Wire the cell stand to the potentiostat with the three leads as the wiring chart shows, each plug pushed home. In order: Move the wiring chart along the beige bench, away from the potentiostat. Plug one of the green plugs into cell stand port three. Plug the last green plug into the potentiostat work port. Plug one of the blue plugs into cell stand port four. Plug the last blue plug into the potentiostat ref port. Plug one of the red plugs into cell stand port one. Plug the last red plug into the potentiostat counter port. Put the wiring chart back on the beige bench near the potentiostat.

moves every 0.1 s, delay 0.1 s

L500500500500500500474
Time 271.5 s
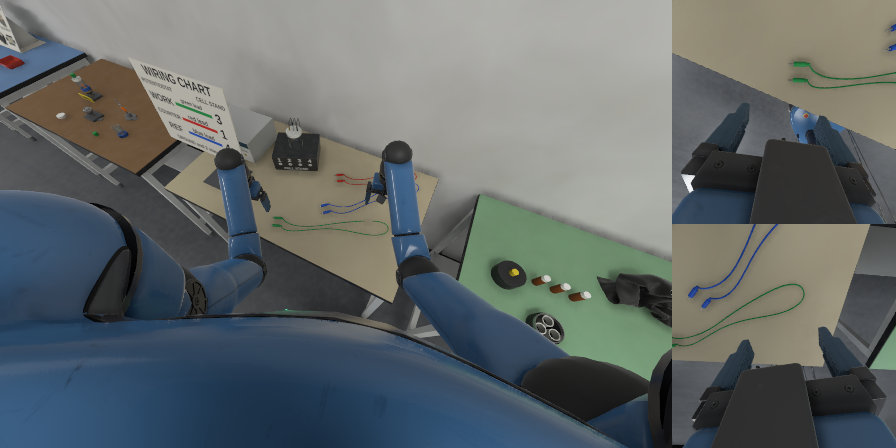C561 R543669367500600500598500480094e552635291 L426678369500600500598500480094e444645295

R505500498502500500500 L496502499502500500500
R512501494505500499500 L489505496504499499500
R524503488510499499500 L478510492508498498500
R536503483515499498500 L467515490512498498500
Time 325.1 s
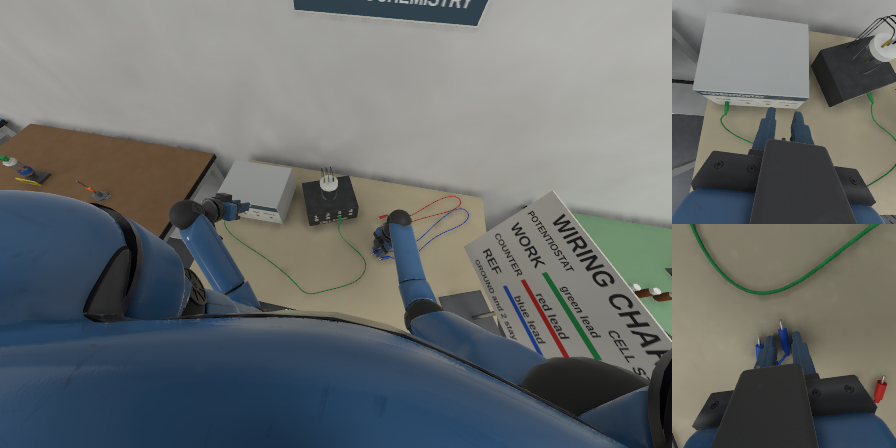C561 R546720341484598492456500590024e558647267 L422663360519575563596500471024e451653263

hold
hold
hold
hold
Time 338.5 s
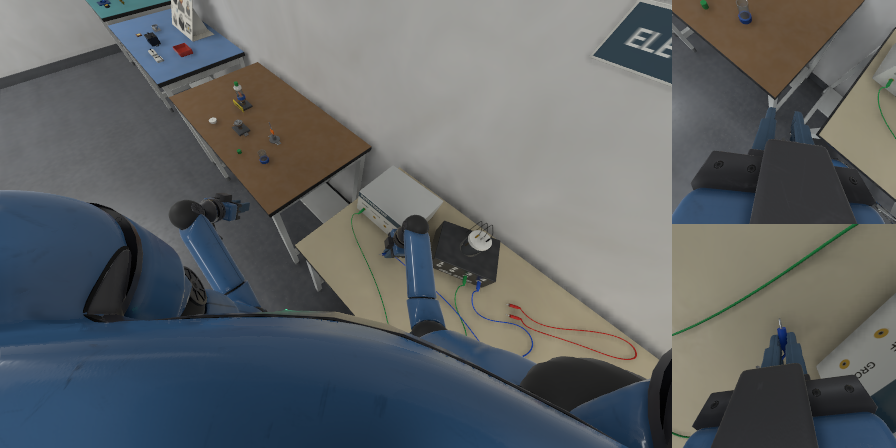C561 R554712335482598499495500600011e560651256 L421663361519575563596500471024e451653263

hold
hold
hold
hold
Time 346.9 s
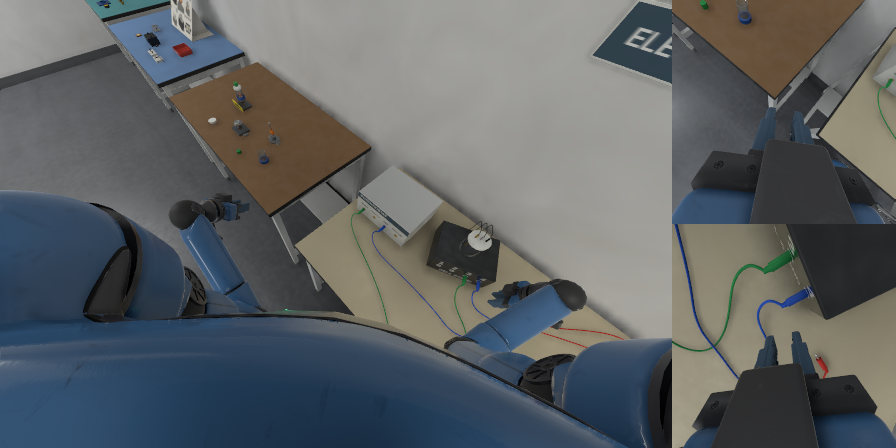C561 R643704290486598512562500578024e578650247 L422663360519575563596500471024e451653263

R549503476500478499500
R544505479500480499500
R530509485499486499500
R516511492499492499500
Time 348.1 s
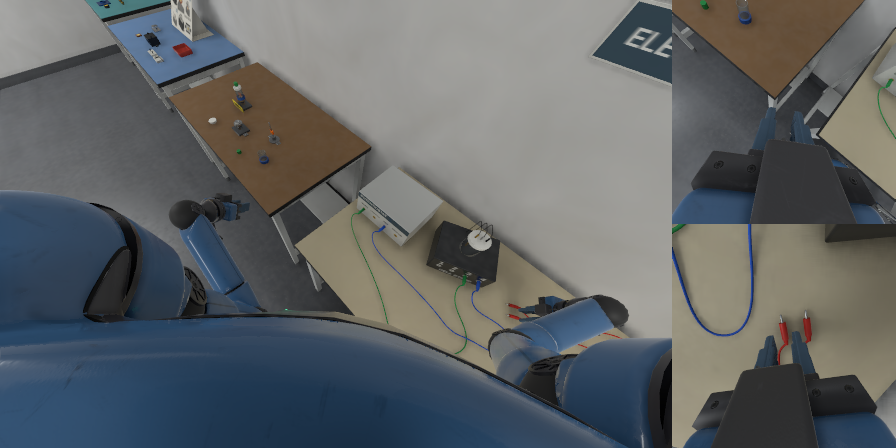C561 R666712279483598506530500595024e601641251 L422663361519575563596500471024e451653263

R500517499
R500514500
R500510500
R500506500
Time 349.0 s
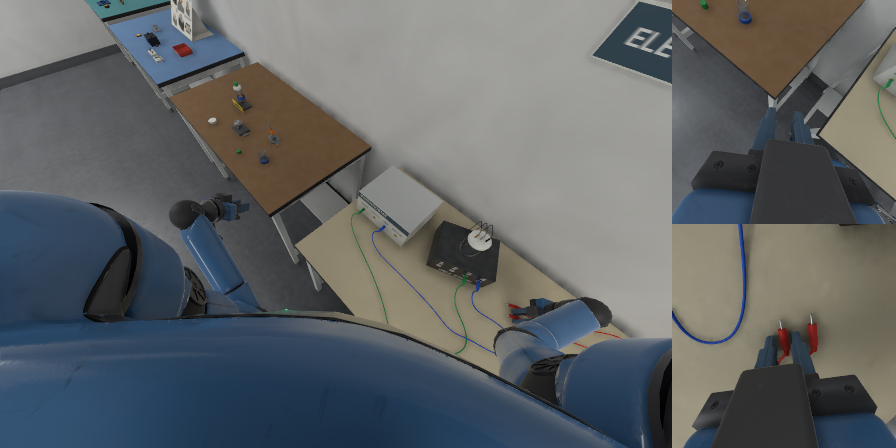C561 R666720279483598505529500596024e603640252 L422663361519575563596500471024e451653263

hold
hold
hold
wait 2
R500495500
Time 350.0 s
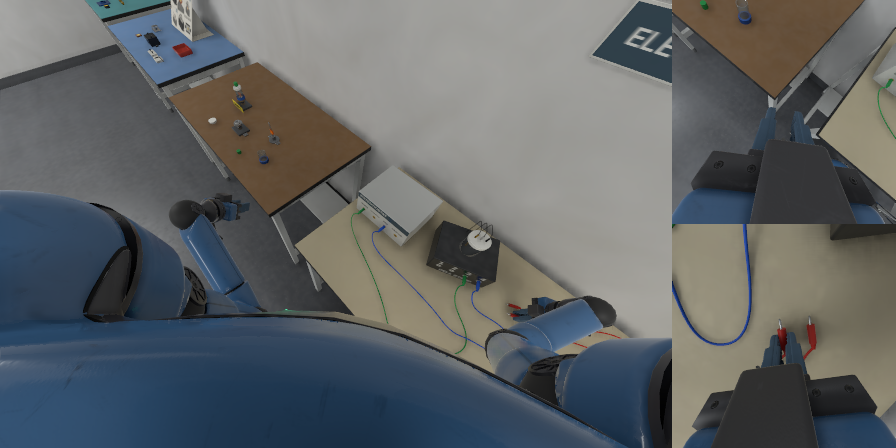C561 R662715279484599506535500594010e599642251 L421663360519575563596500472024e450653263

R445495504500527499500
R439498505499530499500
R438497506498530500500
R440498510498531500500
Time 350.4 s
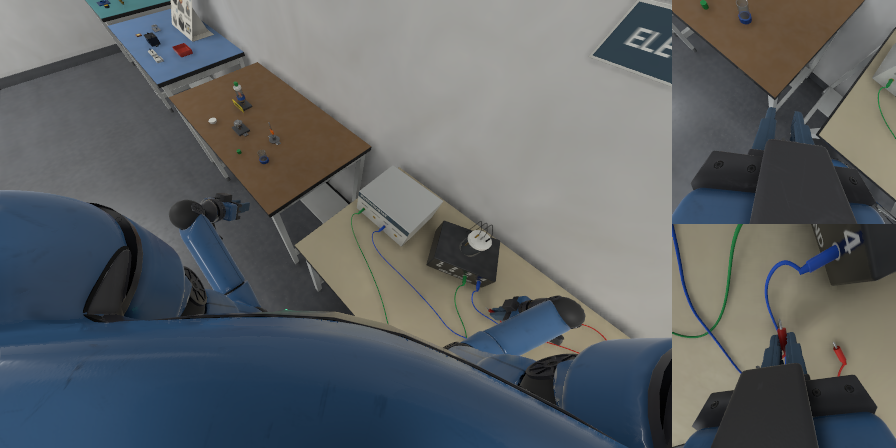C561 R639711281489599510569500572010e576651244 L422663361519575563596500472024e451653263

R442499515498532500500
R448501522499533500500
R454502528500534500500
R462499534501534501500
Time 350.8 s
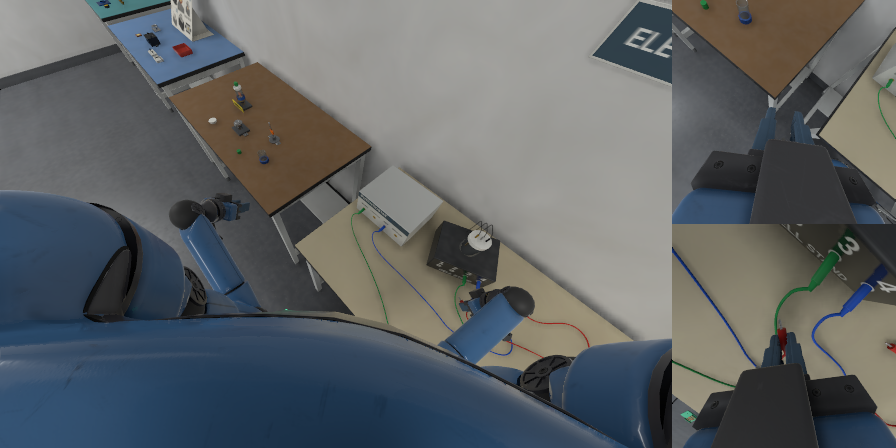C561 R613711290497599511597500525010e553652232 L422663361519575563596500472024e451653263

R468495537502534501500
R472489538503535500500
R476485538504533499500
R484494535504525499500
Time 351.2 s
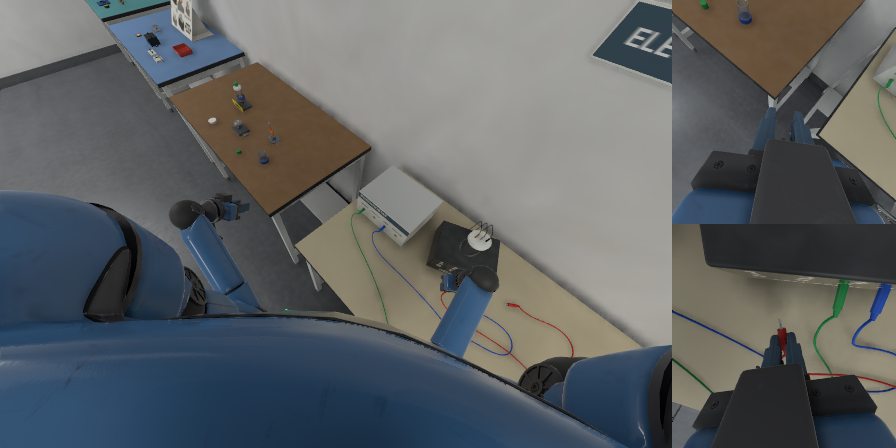C561 R599707306504599514596500474010e555652230 L421663360519575563596500472024e451653263

R493506530502516500500
R499511518501508500500
R501509506
R501505501
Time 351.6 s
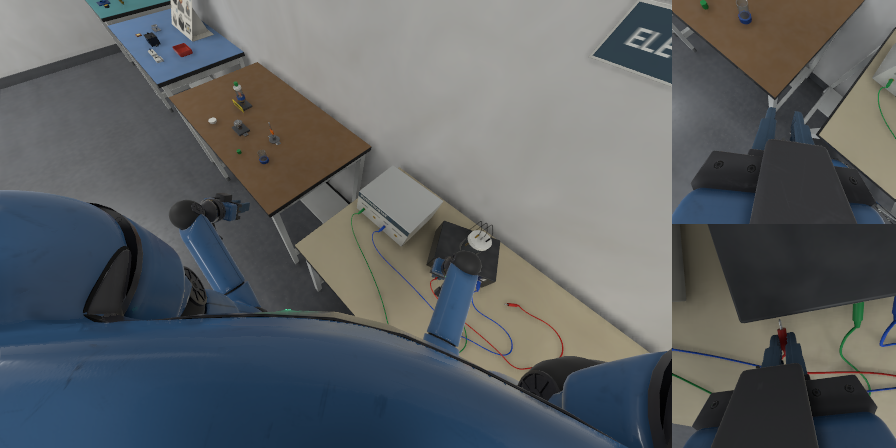C561 R598710314507599515591500459010e557653234 L422664360519575563596500472024e451653263

hold
hold
hold
hold
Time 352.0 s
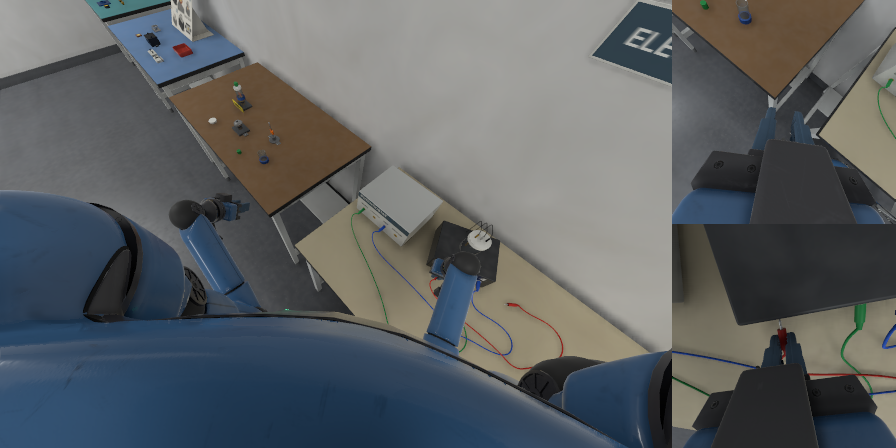C561 R598711314507599516591500460010e558653234 L422663361519575563596500471024e451653263

R501500501
R502500503
R503499505
R503499507
R504500508
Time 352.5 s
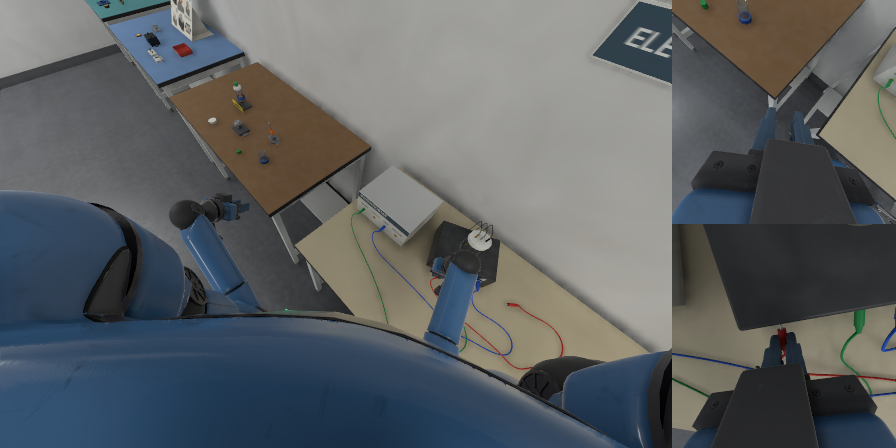C561 R599711316507599516591500460010e558653235 L422663361519575563596500471024e451653263

R505500510501501500500
R506500511
R505500510
R506500511
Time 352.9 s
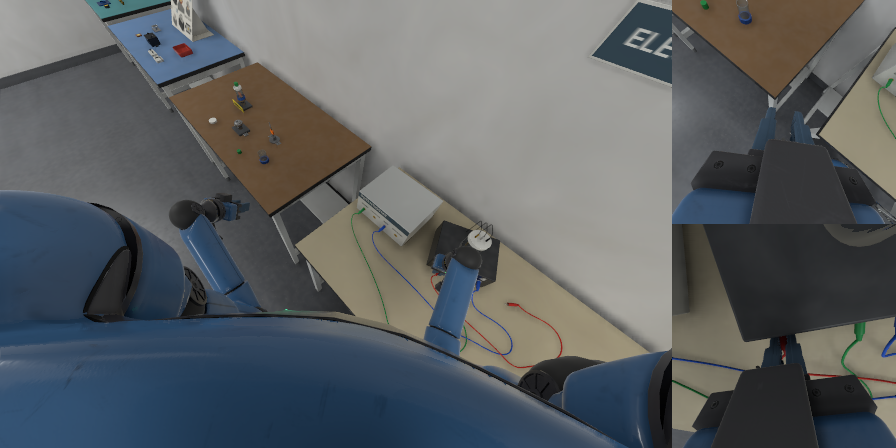C561 R600711319506599515591500459010e560653239 L422663361519575563596500471024e451653264

hold
hold
hold
hold
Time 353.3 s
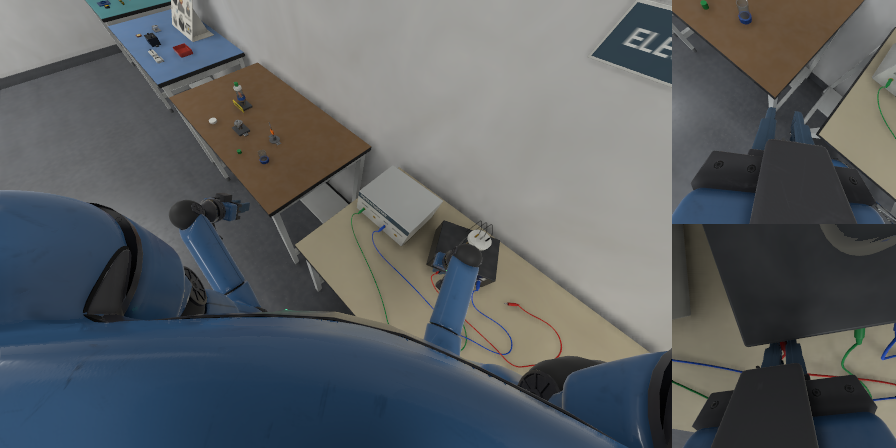C561 R600711320506599515591500459010e561653241 L422663361519575563596500471024e451653264

R502500503
R500500499
R499499499
R499499499
hold
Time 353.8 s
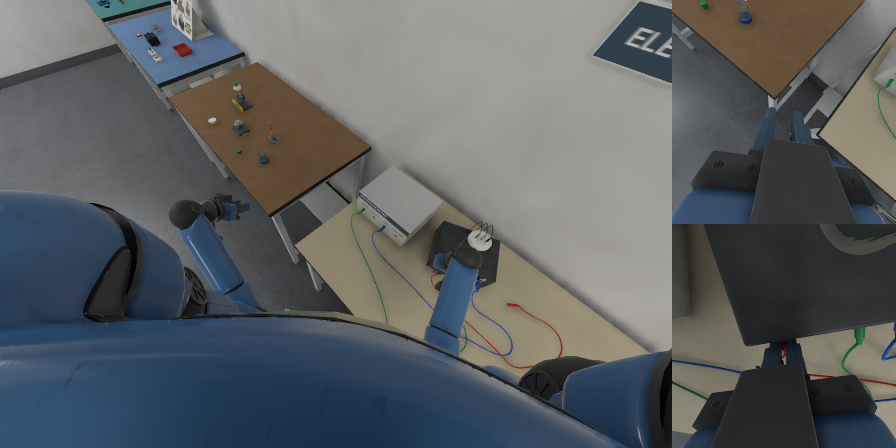C561 R600711319507598516591500459010e559653238 L421663360519575563596500471024e451653263

hold
R499499499500500500514
hold
hold
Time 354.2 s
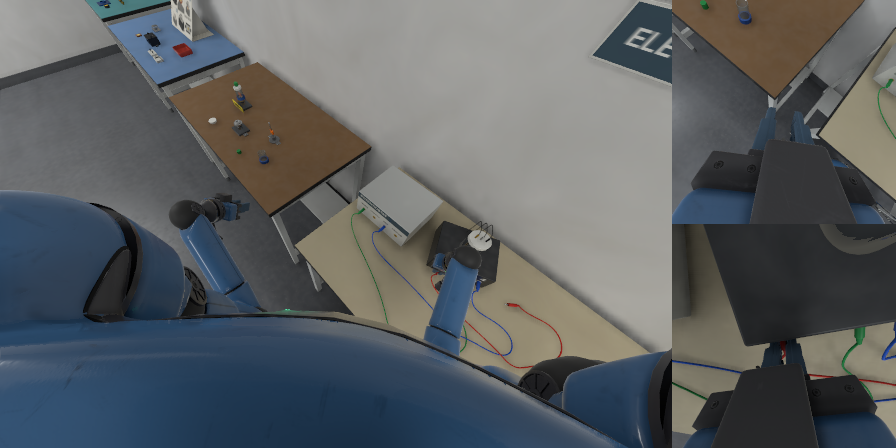C561 R600711319507598516591500459010e560653238 L421663360519575563596500471024e451653263

hold
hold
hold
hold
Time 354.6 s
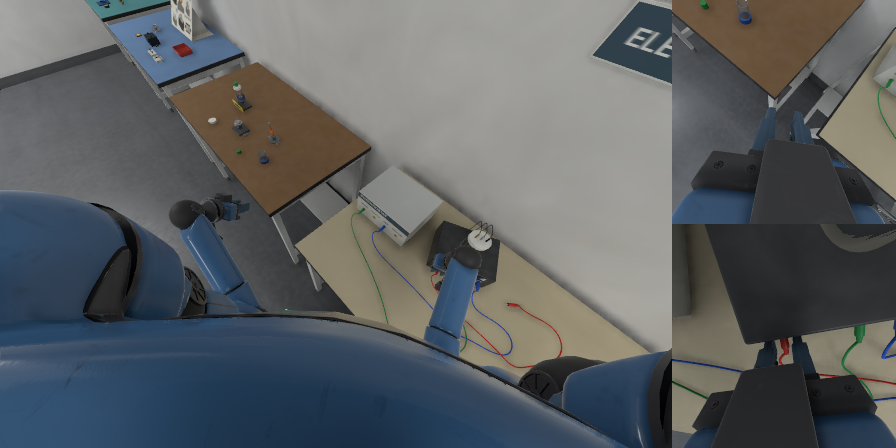C561 R600710319507598516591500459024e560653238 L422663361519575563596500471024e451653263

hold
R500496499
R500491496501498499500
R507484489503493499500
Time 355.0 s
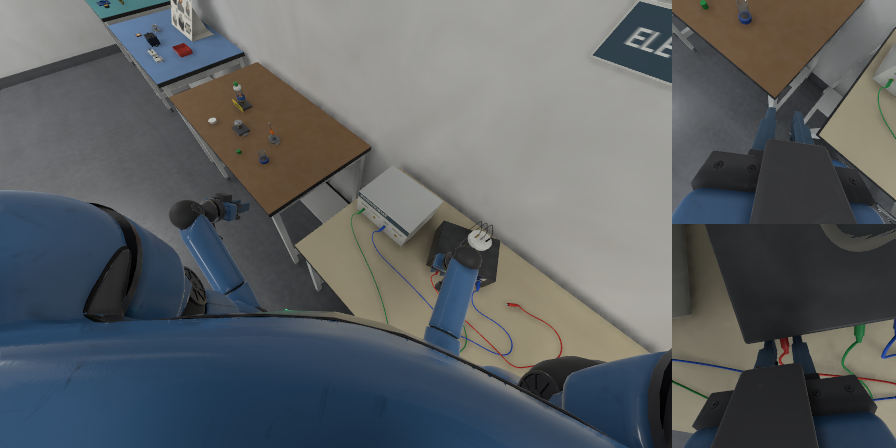C561 R600709318507598516591500459024e559653237 L421663360519575563596500471024e451653263

R516480483504486499500
R529487480502477499500
R540498477499470500500
R546501476498467500500
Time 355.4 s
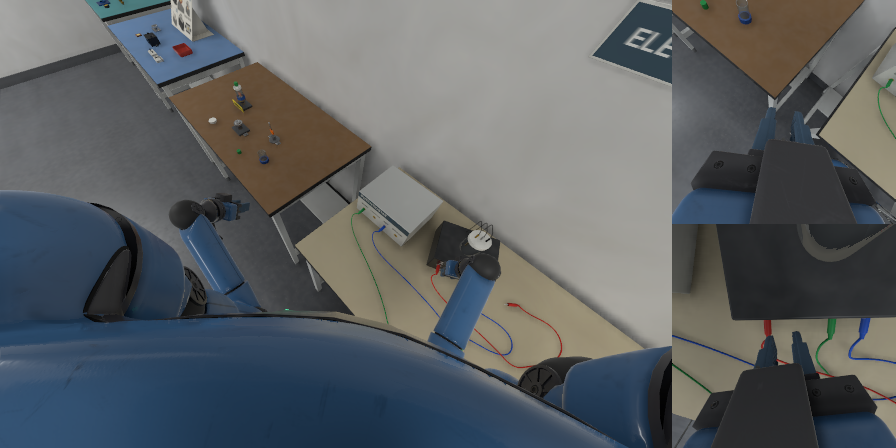C561 R607703312504598522598500480024e558653235 L422663361519575563596500471024e451653263

R547500476498466500500
R547500476499466500500
R547501476499466499500
R547503478499466499500
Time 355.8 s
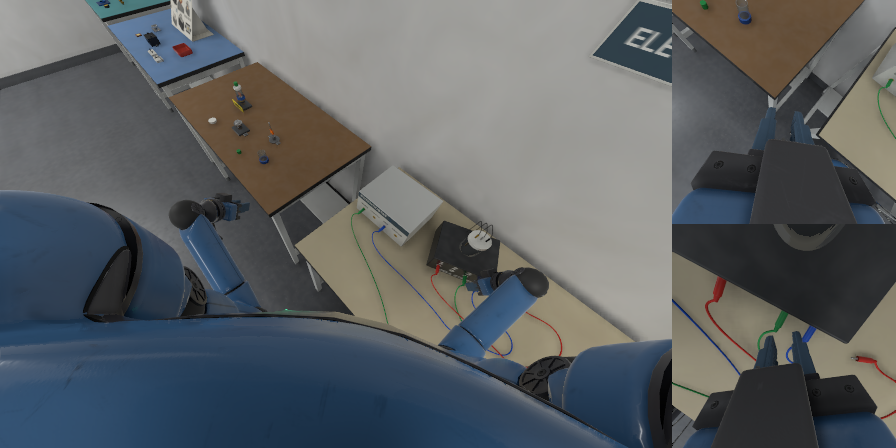C561 R627703302493598519595501531024e567652243 L421663360519575563596500471024e451653263

R548505480499466499500
R550505483499466498500
R550504485499467498500
R549502487499468498500
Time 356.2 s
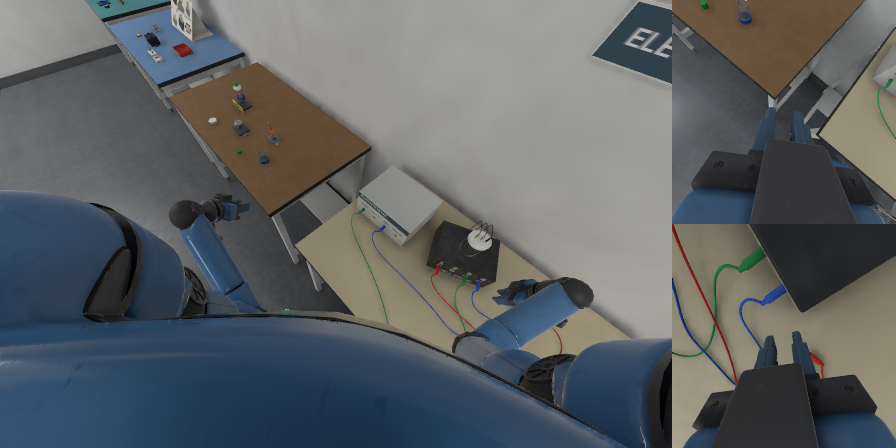C561 R649705293486598513567500574024e586648250 L422663361519575563596500471024e451653263

R544501489499470498500
R530505493499479499500
R515510496499489499500
R505507499
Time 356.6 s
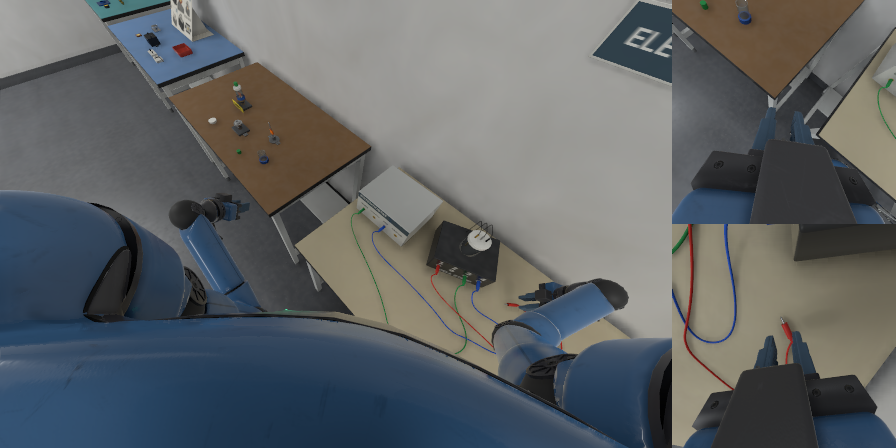C561 R667707288482598505531500595024e604639255 L421663360519575563596500471024e451653263

R501502500500499499500
hold
hold
R500504501500497500500
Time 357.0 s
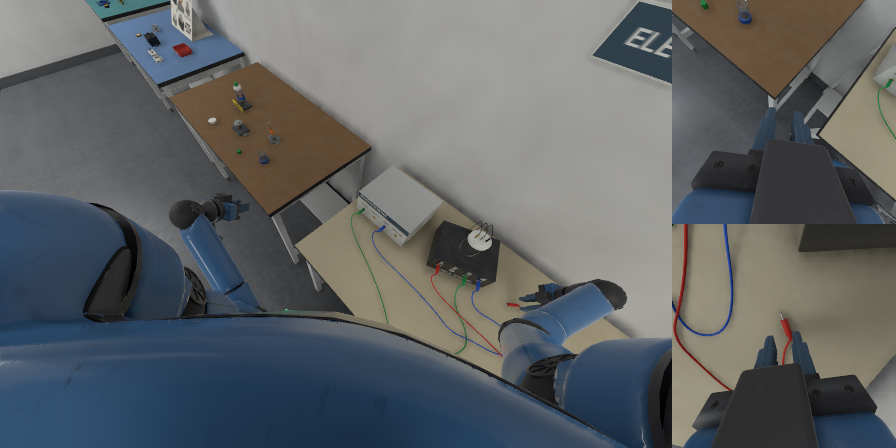C561 R669709288483598505527500596024e606637256 L422663360519575563596500471024e451653263

R499509502500494500500
R499513503500491500500
R499517504500489500500
R499517503500491499500
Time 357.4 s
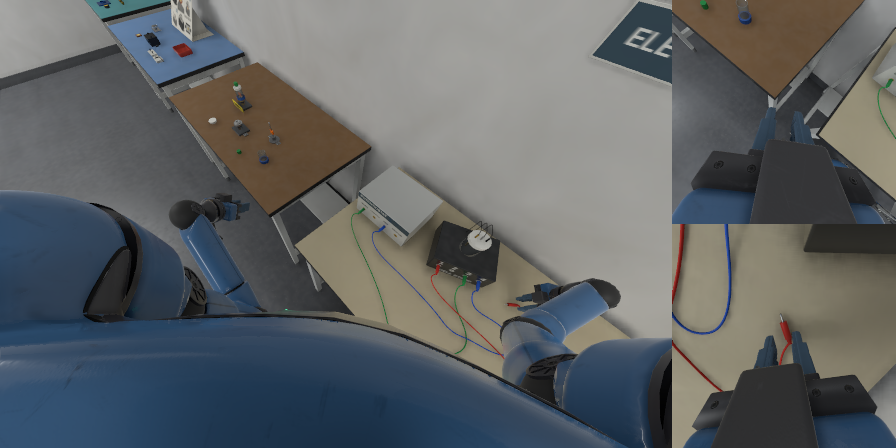C561 R669713289483598503518500598024e607636257 L421663361519575563596500471024e451653263

R500514501500495499500
R500510500
R500506500
hold
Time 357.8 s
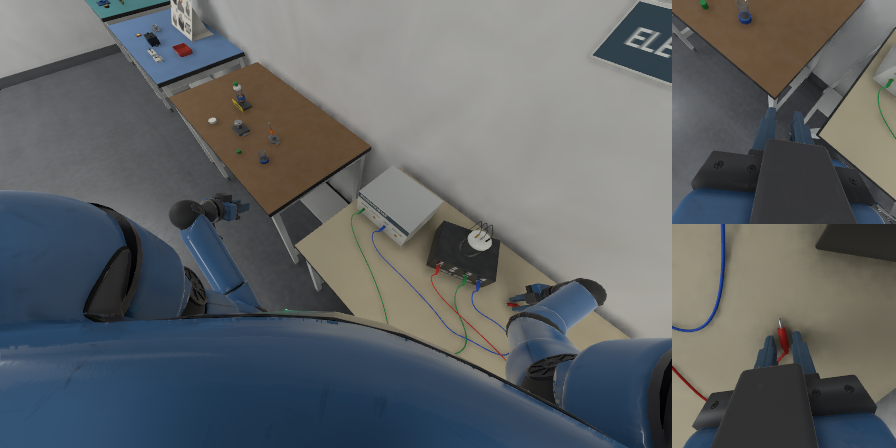C561 R668720290483599501509500600024e610634259 L421663360519575563596500471024e451653263

hold
R500500500500500500476
hold
hold
hold
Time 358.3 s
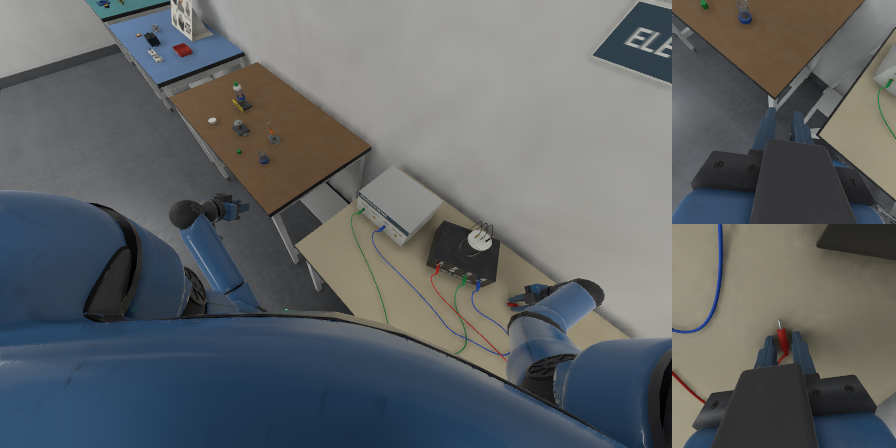C561 R668720290483599501509500600024e610634259 L422663360519575563596500471024e451653263

hold
hold
hold
hold
R500496500
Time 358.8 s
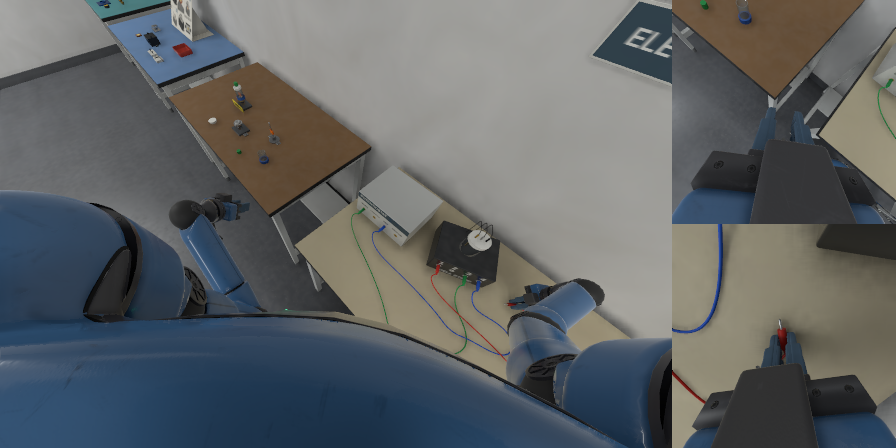C561 R668720290483599501509500600011e610634259 L422663360519575563596500471024e451653263

R499490500500501500500
R493480501500503500500
R484473503500507500500
R469473507501513501500
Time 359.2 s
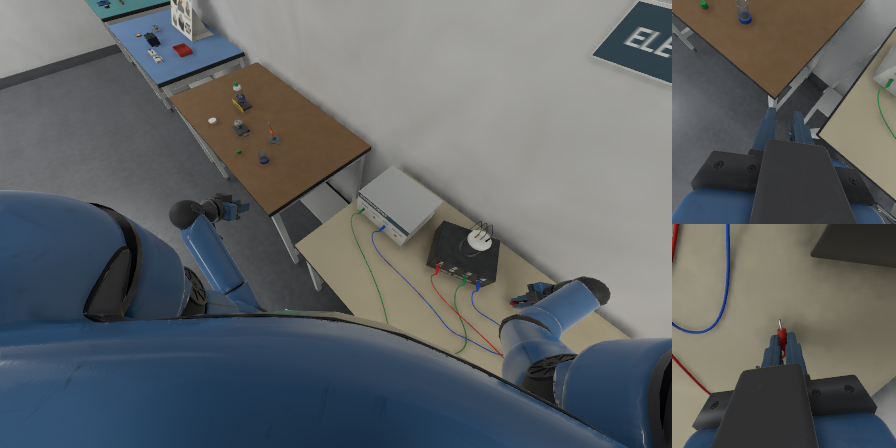C561 R665712290484599502515500599011e603639257 L421663360519575563596500472024e451653263

R455477510501519501500
R447484512500522500500
R445490515500523500500
R444494517500522500500
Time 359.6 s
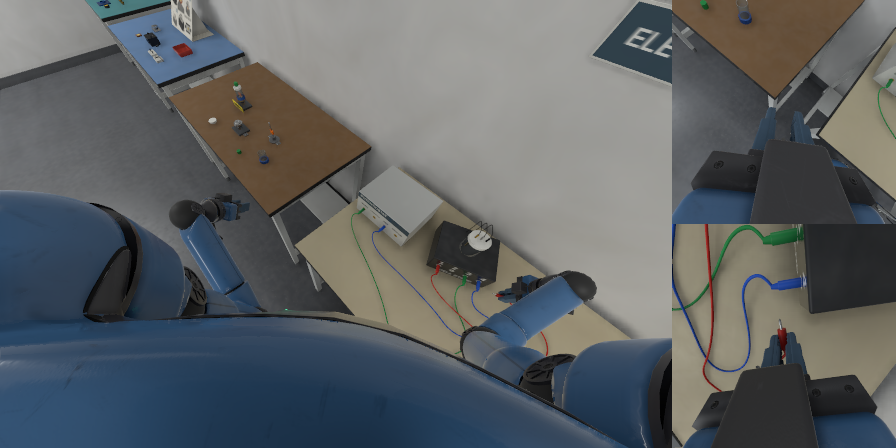C561 R644705296486599508545499589011e583649251 L422663361519575563596500472024e451653263

R444496518499522499500
R445498519499521499500
R445500520499521499500
R446501521499522499500
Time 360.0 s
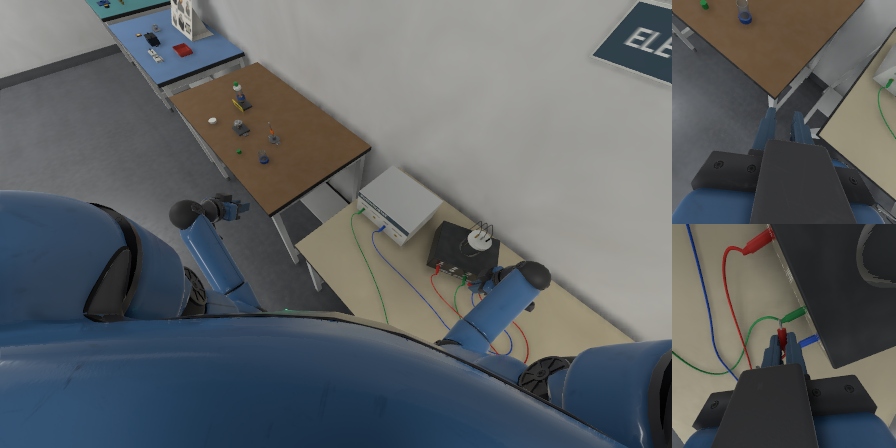C561 R622703302491599510568499573011e569652245 L422663360519575563596500472024e451653263

R447501523499522500500
R447501525500522501500
R448501527501523501500
R449501529501524501500
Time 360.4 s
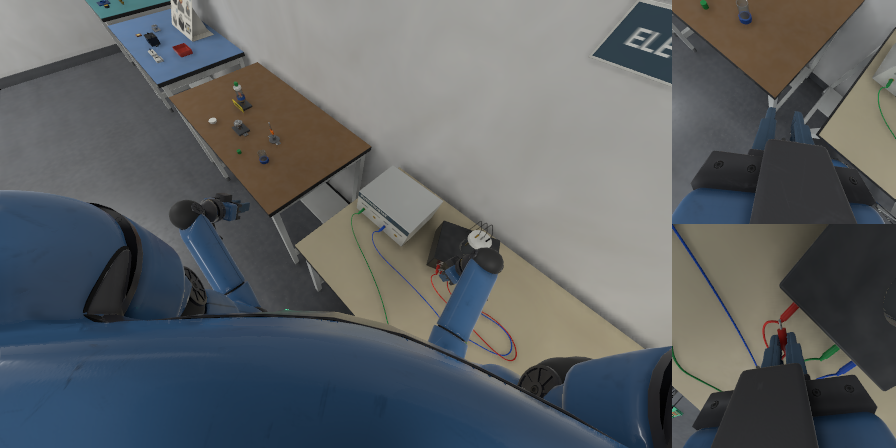C561 R599704312496599510589499546011e560653239 L422663361519575563596500472024e451653263

R450500531501525501500
R451500534502525501500
R453501536502526501500
R455501538502526502500
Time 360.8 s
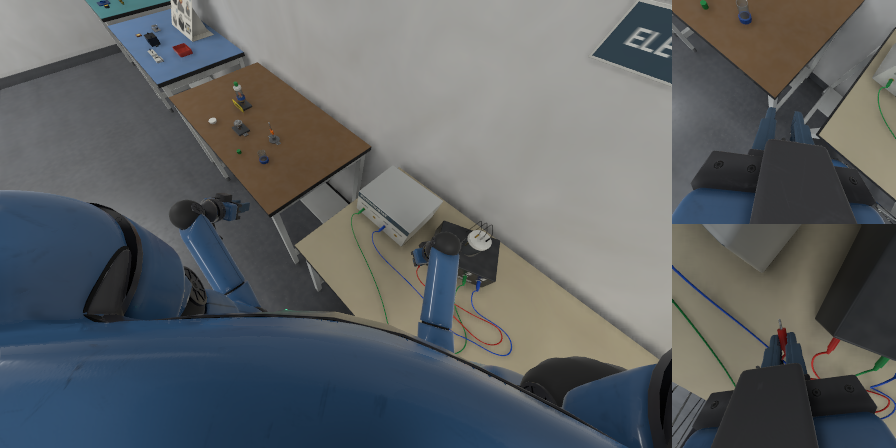C561 R577704326501599513600498509011e560653240 L422663361519575563596500472024e451653263

R456500540502527502500
R457500541501527501500
R458500542501526501500
R459499542502525500500
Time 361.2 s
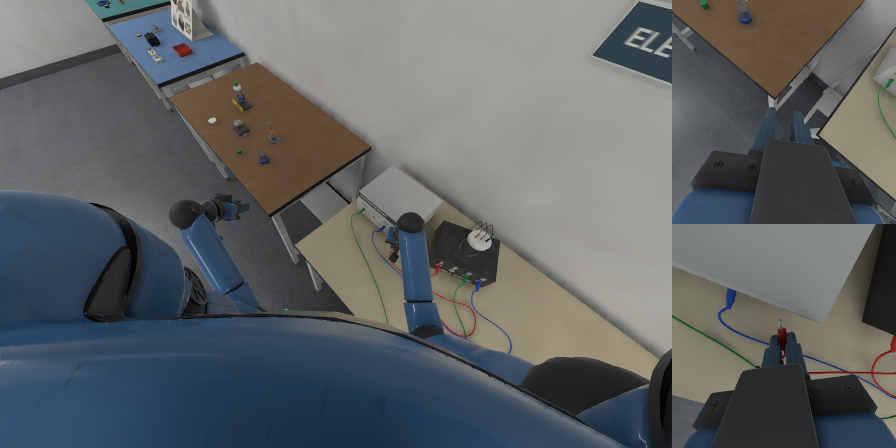C561 R558704343505599513595499469011e559651253 L421663361519575563596500472024e451653263

R459498542502524500500
R460498542501524500500
R465500542501522500500
R478508534501516500500
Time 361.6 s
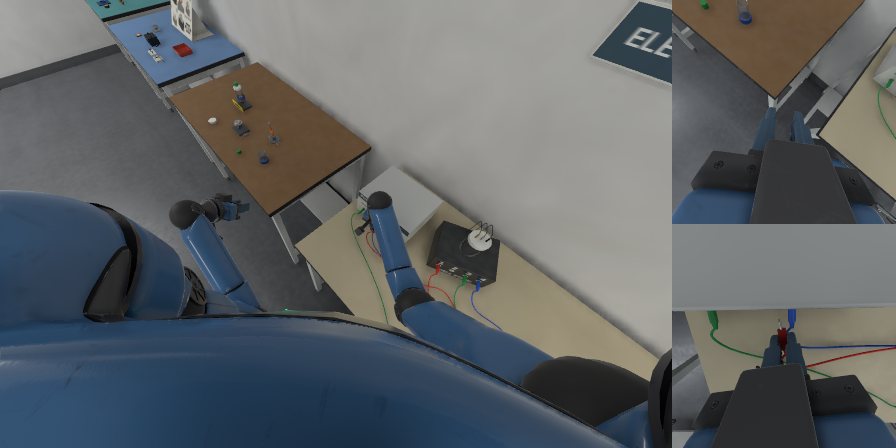C561 R540704362511599512577499436011e552645274 L422663360519575563596500472024e451653263

R492516524501509500500
R500516512
R502510503
R501505499
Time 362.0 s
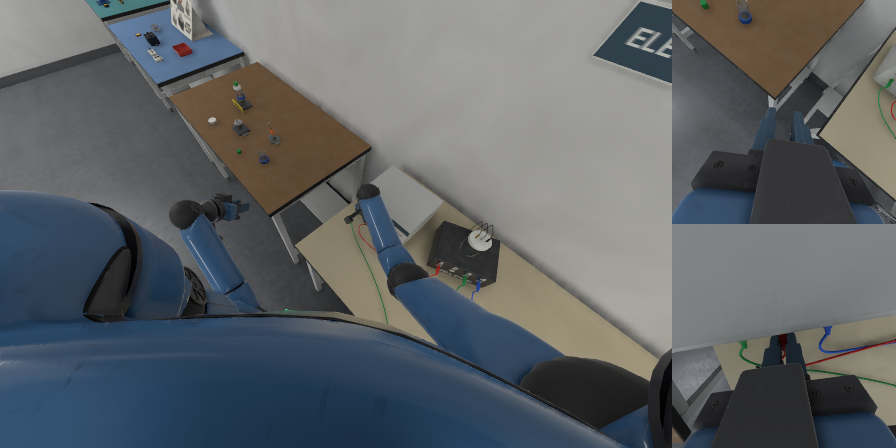C561 R536710370512599511569500427011e547636287 L422664360519575563596500472024e451653262

R500501499500500500500
hold
hold
R502500502
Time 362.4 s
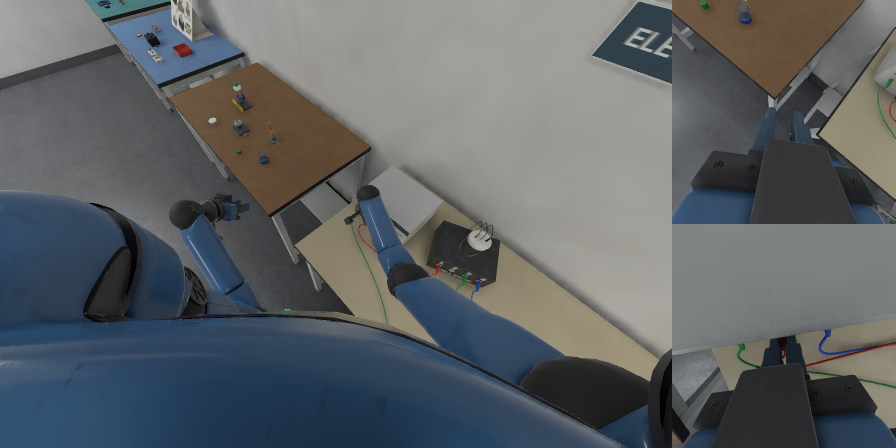C561 R536711371512599512569500427011e547636288 L422663361519575563596500472024e451653263

R504500504
R506499505
R507499506
R508500508
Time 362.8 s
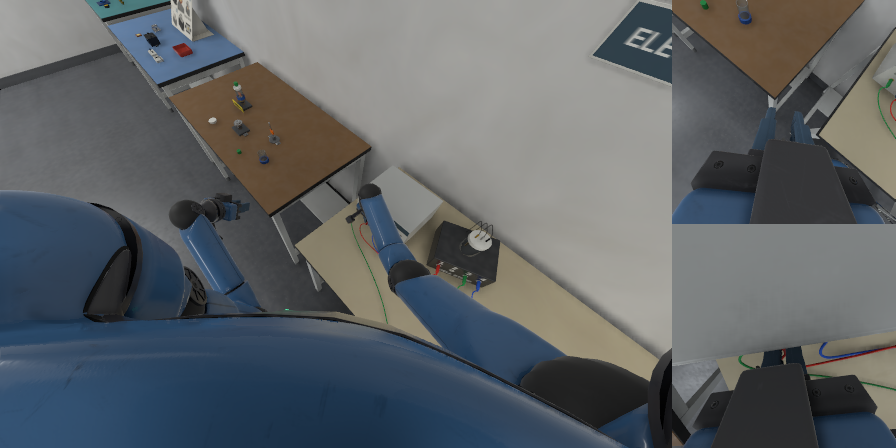C561 R538711372512599511569500427011e547635289 L422663361519575563596500471024e451653263

R509500508
R509500508
R509500509
hold
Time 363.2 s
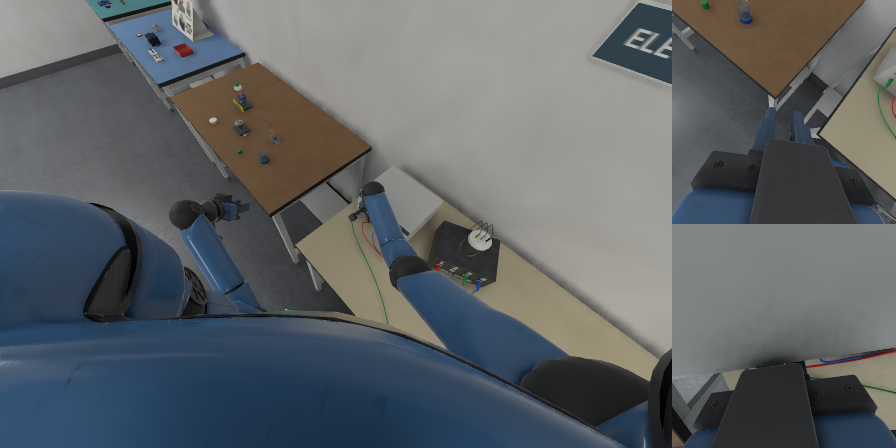C561 R541711374512599510569500427011e549634292 L422663361519575563596500472024e452653264

hold
R502500503
R499500500
R499500499
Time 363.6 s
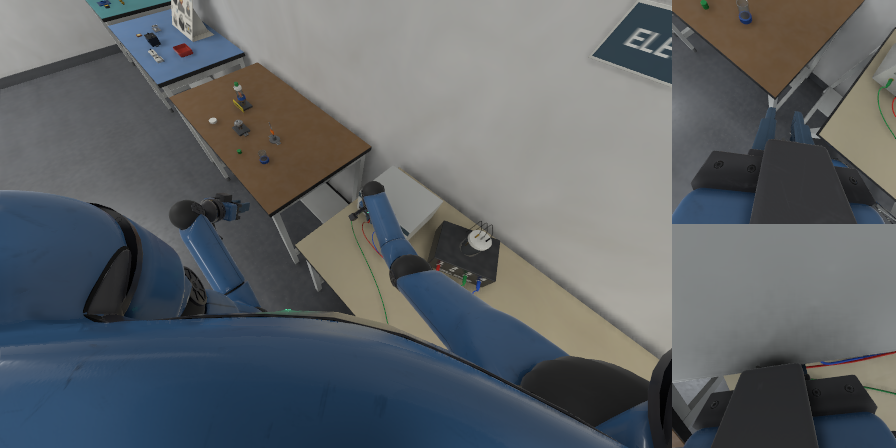C561 R540711374512599511569500427011e548634291 L422663361519575563596500471024e451653263

R499499499
hold
hold
R499499500500501500513
